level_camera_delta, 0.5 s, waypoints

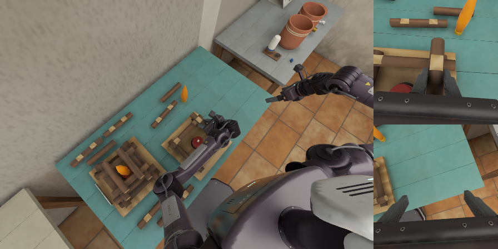R 474 698 462, -28 90 33, 82 4 57, 110. L 129 852 371, -49 75 45, 68 0 74, 29. Base. Camera 964, 5 92 39, 100 -5 0

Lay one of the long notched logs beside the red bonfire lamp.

R499500500 L501510499500498500471 B500500500
